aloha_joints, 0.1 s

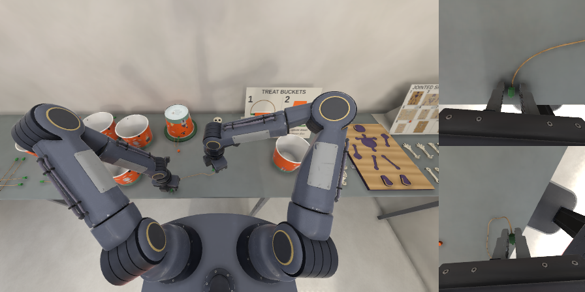R joints 2 55 55 110 -63 70 -32, 359 16 172, 0 0 -100, -88 -48 0, 10. L joints 25 45 12 129 -90 28 -113, 326 241 13, 0 0 -100, -8 -100 0, 26. Torso joints 575. Base. Head 0 54. Camera 46 1 778, 58 0 -81, 0 -100 0
[0.438, 0.794, 0.214, 2.249, -1.573, 0.487, -1.971, 0.23, 0.039, 0.968, 0.953, 1.918, -1.097, 1.222, -0.559, 0.09, 0.575, 0.000, 0.000, 0.000, -0.002, 0.950]

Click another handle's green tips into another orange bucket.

[0.438, 0.794, 0.214, 2.250, -1.573, 0.487, -1.971, 0.00, 0.039, 0.968, 0.953, 1.918, -1.097, 1.222, -0.559, 0.00, 0.575, 0.000, 0.000, 0.000, -0.001, 0.950]
